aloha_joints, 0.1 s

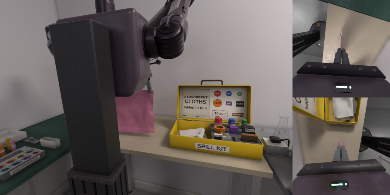R joints 136 10 -122 125 -59 29 102, 347 -75 290, 1 -20 -98, -100 -7 0, 3. L joints 123 47 -112 138 -76 17 92, 332 161 290, 0 0 -100, 100 6 0, 3. Torso joints 819. Base. Camera -511 -298 450, 94 27 -22, 27 -96 -5
[2.153, 0.829, -1.955, 2.404, -1.326, 0.293, 1.601, 0.03, 2.378, 0.178, -2.130, 2.174, -1.037, 0.506, 1.775, 0.02, 0.819, 0.000, 0.000, 0.000]

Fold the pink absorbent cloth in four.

[2.153, 0.828, -1.955, 2.403, -1.327, 0.294, 1.599, 0.00, 2.379, 0.178, -2.131, 2.174, -1.038, 0.506, 1.773, 0.00, 0.819, 0.000, 0.000, 0.000]
